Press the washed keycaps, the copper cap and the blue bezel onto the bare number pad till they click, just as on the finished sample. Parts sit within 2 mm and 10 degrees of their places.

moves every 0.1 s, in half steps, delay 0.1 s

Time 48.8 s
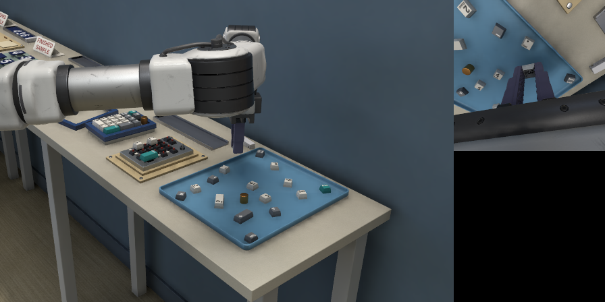C527 R506632519501600499498501600017e501561429

R381498519501570502500
R381500519501570502500
R381504519500570503500
R383510519498570501500
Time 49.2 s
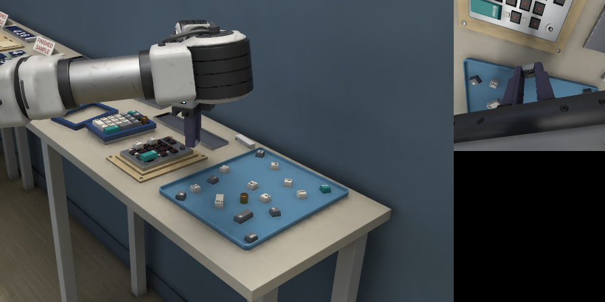C527 R482632523500600500544500590017e500559435

R397516516500562500500e497506542
R419516512501548502500
R446514509501534502500
R469510506500520500500
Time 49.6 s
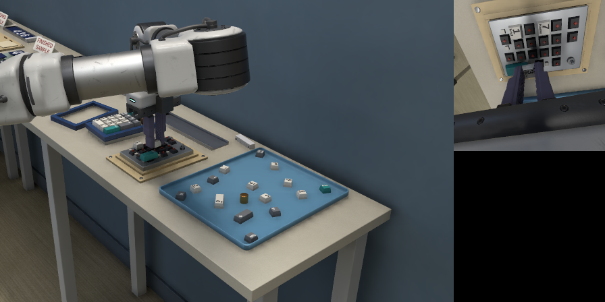C527 R465635526500600500573500569017e499560443

R484506502500510500500
R493502500
hold
hold
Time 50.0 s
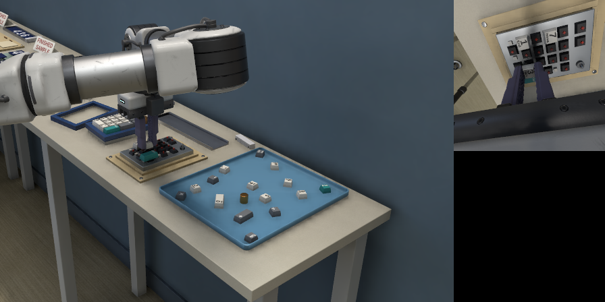C527 R463636526500600500575500566017e499560444

R502502499
R502508499
R502514499
R500518500
R500514500
